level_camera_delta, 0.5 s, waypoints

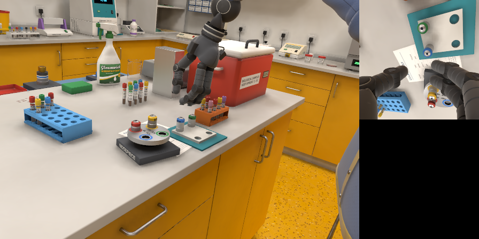R 34 246 854, -32 94 8, 53 25 -81, 40, tips 0 -32 177, 15 31 178, -15 31 178. Base. Camera 380, 4 36 93, 99 -10 0

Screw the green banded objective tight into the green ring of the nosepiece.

R522517528518409475499t500500500i500500500m500501500 B500500500
